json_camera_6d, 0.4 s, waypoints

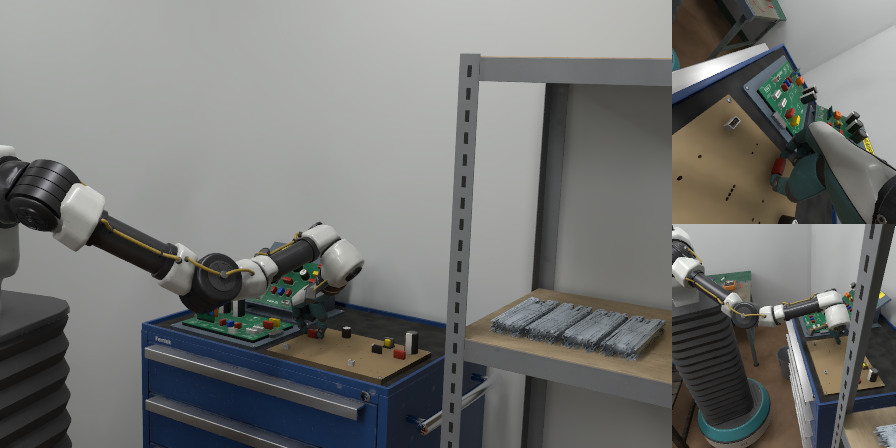R -51 240 1897, 14 88 46, -82 -16 55, 13, tips 16 28 125, 15 68 125, 6 43 74, -10 40 66, -21 39 60. Base. Camera 590, 3 -98 -18
{"arm": {"position": [-0.051, 0.240, 1.897], "rotation": [-0.553, 0.457, -0.696, -0.821, -0.158, 0.548], "gripper": 0.013, "thumb": [0.016, 0.028, 0.125], "index": [0.015, 0.068, 0.125], "middle": [0.006, 0.043, 0.074], "ring": [-0.010, 0.040, 0.066], "little": [-0.021, 0.039, 0.060]}, "base": [0.000, 0.000, 0.000]}

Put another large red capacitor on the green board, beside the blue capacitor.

{"arm": {"position": [-0.051, 0.240, 1.897], "rotation": [-0.553, 0.458, -0.696, -0.821, -0.157, 0.549], "gripper": 0.000, "thumb": [0.015, 0.035, 0.123], "index": [0.015, 0.061, 0.124], "middle": [0.006, 0.043, 0.071], "ring": [-0.010, 0.040, 0.063], "little": [-0.021, 0.039, 0.057]}, "base": [0.000, 0.000, 0.000]}
